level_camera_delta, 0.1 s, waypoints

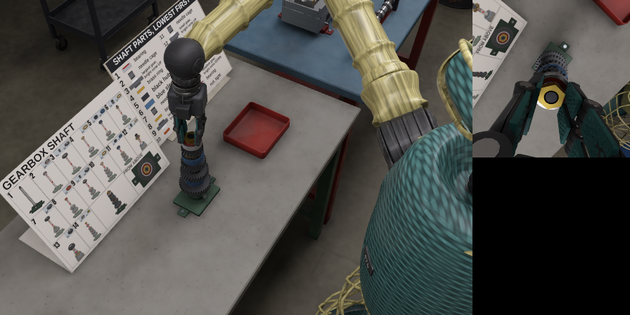R -110 953 865, -1 100 -1, 98 1 -19, 29. Base. Camera 1223, 0 77 64, 100 0 0

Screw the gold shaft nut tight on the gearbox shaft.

R500500500500505500485 B500500500
